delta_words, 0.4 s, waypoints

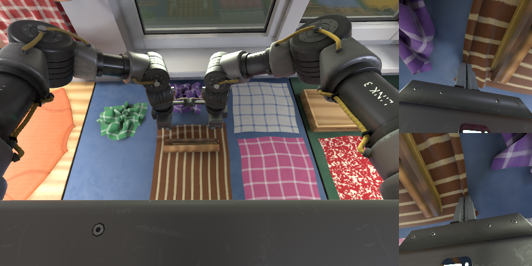R 54 680 396, 0 100 1, -3 -1 100, 2. L -123 680 392, 0 100 1, 2 1 -100, 2. Base. Head 0 62. Camera 1475, 0 88 47, 100 0 0

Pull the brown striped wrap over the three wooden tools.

R right 2 up 50 near 37 tipaway 14 close 2 L right 1 up 49 near 38 tipaway 14 close 2 B500500500 E499500
